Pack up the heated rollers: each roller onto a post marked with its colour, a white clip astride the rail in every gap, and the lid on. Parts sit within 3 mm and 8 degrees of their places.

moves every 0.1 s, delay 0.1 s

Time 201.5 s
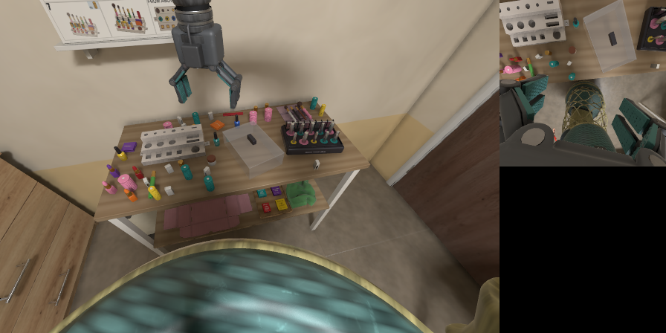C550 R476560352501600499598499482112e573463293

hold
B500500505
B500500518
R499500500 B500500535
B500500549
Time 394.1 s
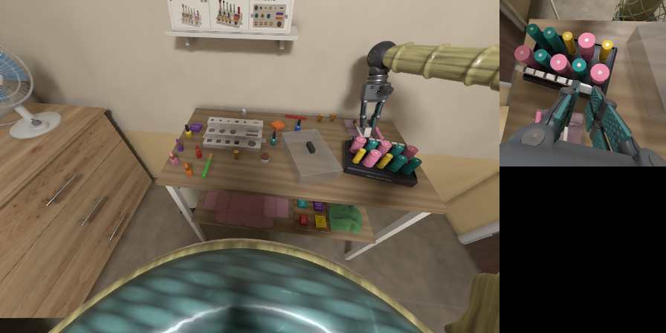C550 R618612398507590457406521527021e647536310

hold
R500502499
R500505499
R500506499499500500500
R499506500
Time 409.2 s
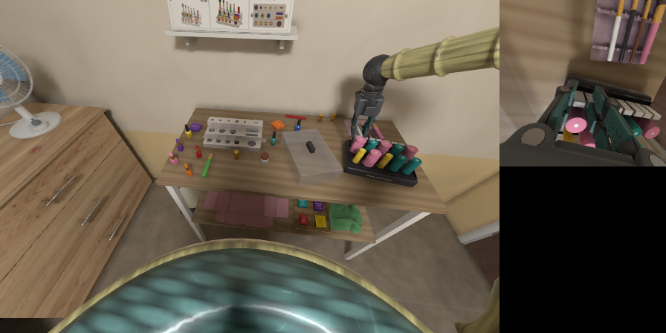C550 R612620397515598488594483472029e637507302

R498490501
R493481502500499500500
R480478496500496501500e498491494
R466482489500493503500
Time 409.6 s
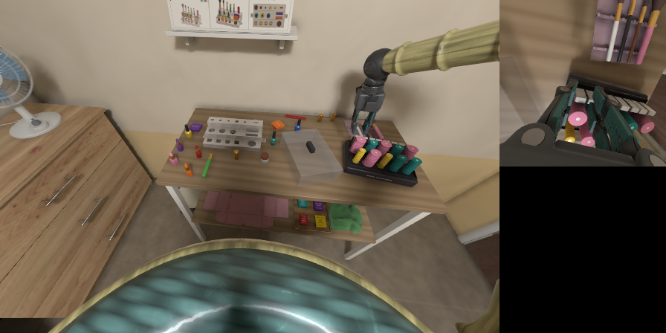C550 R610615397514598488595483473029e636505302

R458488485501490505500
R454494484502488505500e500493493
R453497483502487505500e502496495
R454499482502486506500e502498496
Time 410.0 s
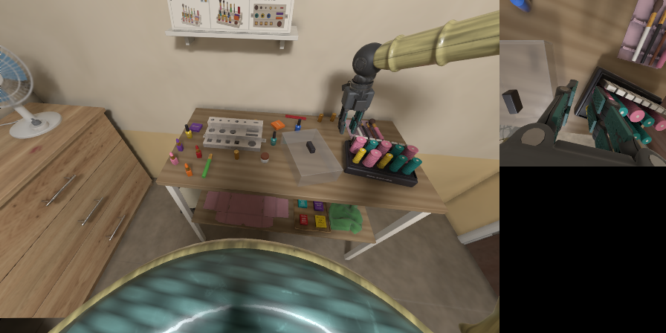C550 R592611390510599493599489489029e636501298

R455500482503486506500e501498497
R455500482503487506500e500498498
R458500483502489505500e497498501
R462501485502491504500e495498503
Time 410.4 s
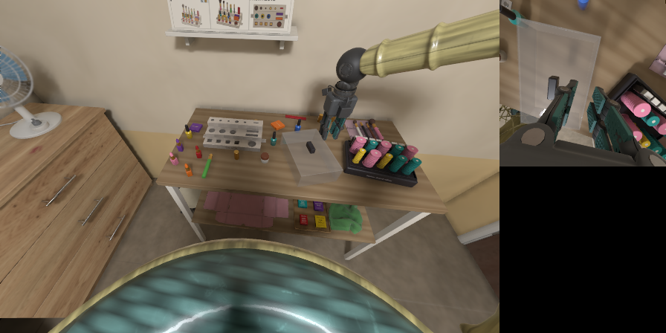C550 R572611383503600498600497508029e635500297

R470502489501494503500e495499504
R478502492501496502500e495499504
R488503495e497500503
R496502498e499501502
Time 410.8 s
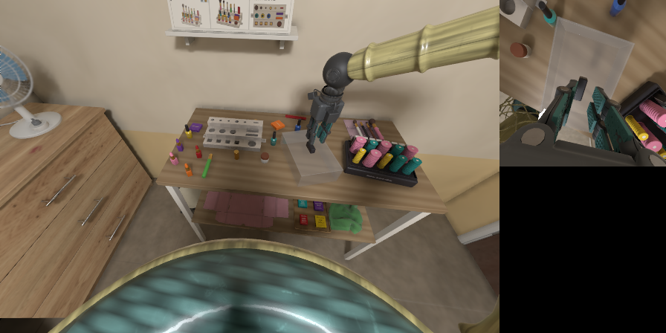C550 R560611378500600500599500517029e633498299

R499501500e501502501
hold
hold
R500500500
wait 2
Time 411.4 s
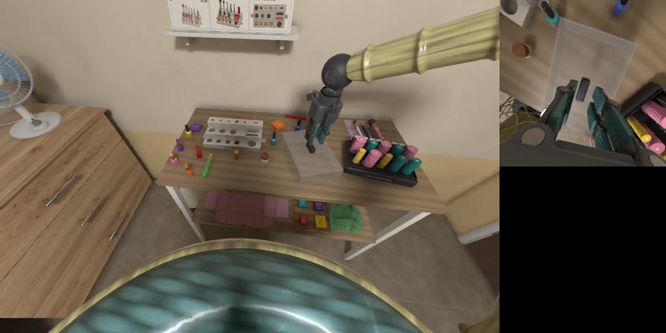C550 R560612378500600500599500517029e633499299

hold
R499508500500500500511
R499517500
R500520500
R500517500
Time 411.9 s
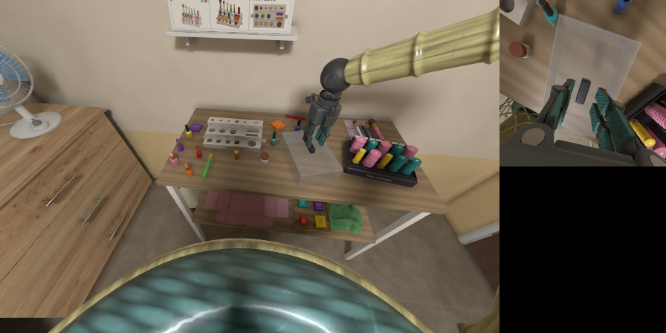C550 R560616378500600500599500517040e632500301

R500514500e500507507
R500513500e500507506
R500508500e499504504
Re500501501
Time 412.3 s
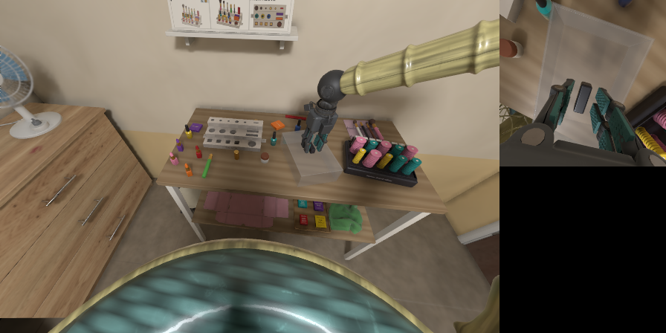C550 R560623378500600500599500517040e632502304

hold
hold
R500500500500500500460
hold
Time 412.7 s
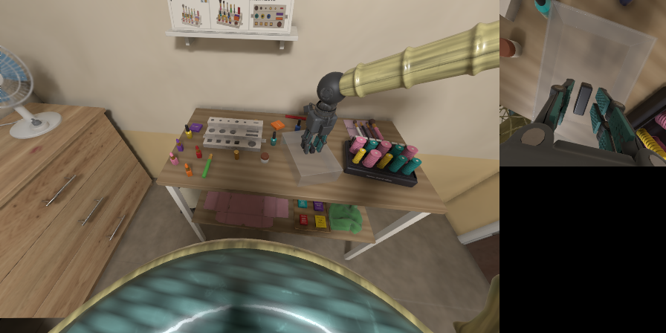C550 R560623378500600500599500517040e632503304

hold
hold
hold
hold
hold
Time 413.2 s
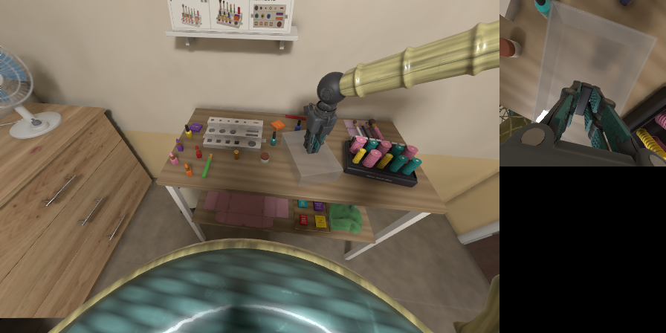C550 R560623378500600500599500517018e632503304

hold
R499498500
R499490500
R499479500
R500465500e503489486
R501455499e505488482
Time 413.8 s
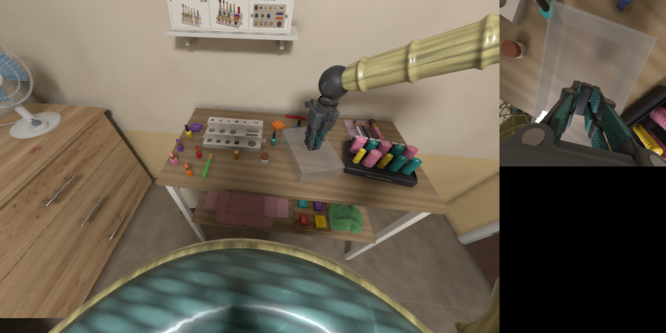C550 R560617378500600500599500517018e632501302

R505451499500496500500e507488479
R512453499500491500500e512492477
R526462498500486500500e521501475
R540473497500482500500e529510473
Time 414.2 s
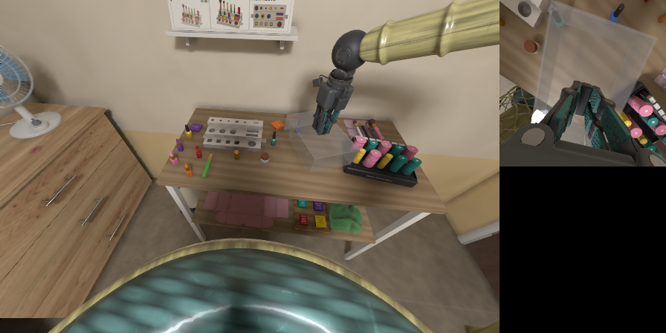C550 R564597378500600500597500526018e636496293

R548485496500478499500e533518473
R551492496500476499500e533522474
R551496496499475499500e532523475
R551497496499474500500e530524476
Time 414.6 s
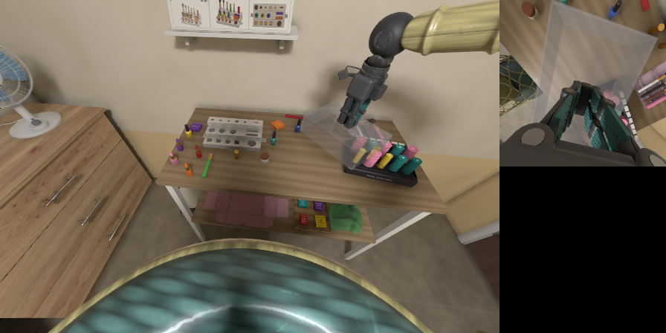C550 R585591376500600500582500557018e649503281

R551499496500473499500e528524476
R551500496500474499500e525524476
R551500496500476499500
R551501496500479499500
